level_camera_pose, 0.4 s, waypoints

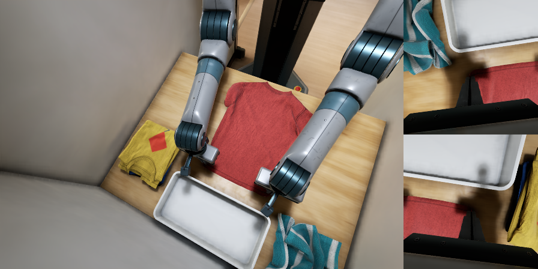R -87 791 172, 4 100 -3, -89 5 45, 2. L 143 776 56, 2 100 -4, -89 3 45, 3. Camera 812, -12 94 33, 99 12 0
R478698293504600497411505545002 L536694264502600496411503545003

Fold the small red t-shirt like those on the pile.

R478698293517598487412522543001 L528689268505599490411509544000
